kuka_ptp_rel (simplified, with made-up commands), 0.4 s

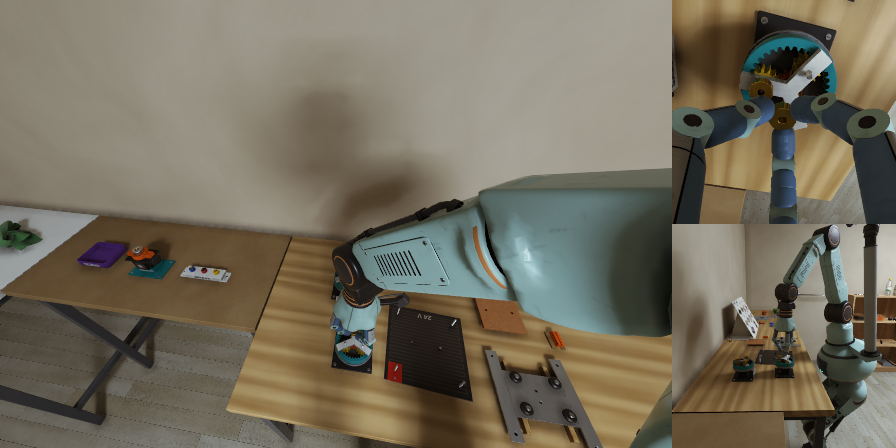R joints -29 4 127 -8 40 -121, 299 168 122, 0 0 -100, -91 42 0, 15, tips 0 -16 146, 13 7 146, -14 7 146. Torso joints 215. Base. Camera 59 210 669, 74 0 -68, 0 -100 0

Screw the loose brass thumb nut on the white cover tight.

PTP_REL {A1 -3.47, A2 1.38, A3 1.05, A4 -1.69, A5 -2.26, A6 -14.79}
GRIP(0.1)
